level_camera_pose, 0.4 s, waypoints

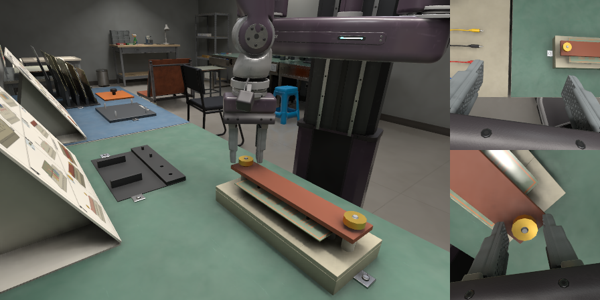R 46 227 506, 0 100 0, -100 0 -3, 42. L 392 -27 261, -51 82 -28, -47 0 88, 94. Base. Camera 324, 1 39 92, 100 -2 0
R512557376500600500400500497042 L598493315449582472453500588094 B500500500

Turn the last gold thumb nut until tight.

R513543385 L598493315449582472453501588094
